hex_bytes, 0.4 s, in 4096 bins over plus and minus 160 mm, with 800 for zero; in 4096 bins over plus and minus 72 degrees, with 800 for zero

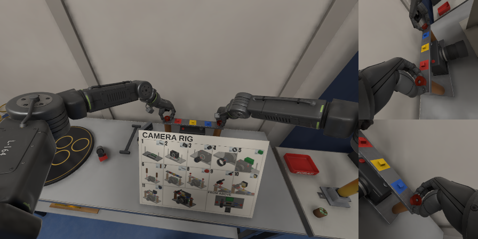R 191 480 469, 0 100 -2, -7 2 100, 20, tips 11 24 104, 20 58 105, 5 57 105, -8 34 50, -18 34 46. L -59 479 501, -3 100 0, -90 -3 -43, 21, tips 14 -23 104, 21 -56 106, 5 -57 105, -8 -33 50, -18 -33 45. Base. Camera 1428, 0 70 72, 100 0 0

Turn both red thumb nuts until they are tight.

8008088007FD803927C1A7D073484680C87481A8068758268027FE7FA7FC80180D7FE8007FE80B80692ABD07E48E18448197678277FF7A181A80180B80C7F97FF7F78017FF7FF
